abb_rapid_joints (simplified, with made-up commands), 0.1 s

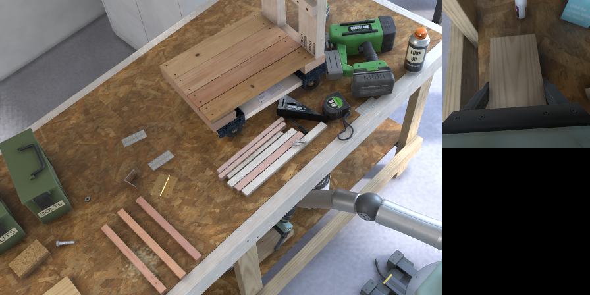R joints -14 85 0 43 49 50 77, 717 311 316, 5 61 -79, 100 -8 0, 89. Torso joints 137. Base. Camera -33 961 2347, 49 -33 -80, -68 -72 -12
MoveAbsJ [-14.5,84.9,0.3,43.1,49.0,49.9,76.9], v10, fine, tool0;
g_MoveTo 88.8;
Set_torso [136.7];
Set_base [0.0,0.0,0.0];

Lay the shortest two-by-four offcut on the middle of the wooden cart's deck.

MoveAbsJ [-14.4,80.6,0.7,48.0,49.1,49.2,76.3], v200, fine, tool0;
g_MoveTo 78.5;
Set_base [-0.1,0.0,0.0];
